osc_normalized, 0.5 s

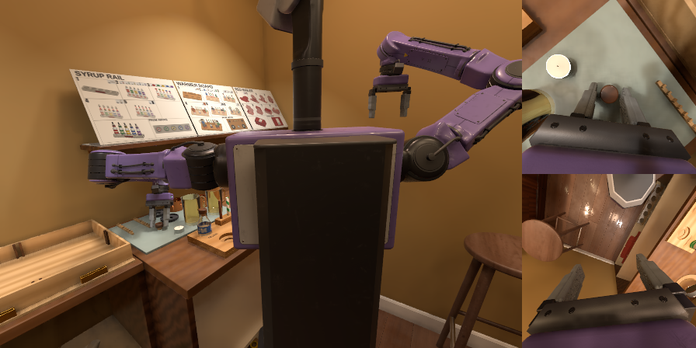R 379 -313 424, 0 0 -100, 0 100 0, 94. L 354 554 32, -41 -4 -91, -11 99 0, 42. Base. Camera -479 62 428, 97 8 -23, 7 -100 -4

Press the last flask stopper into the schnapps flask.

[0.000, 0.000, 0.000, 0.000, 0.000, 0.000, -1.00, -0.001, 0.000, -0.002, 0.000, 0.000, 0.000, 0.61, 0.000, 0.000, 0.000]
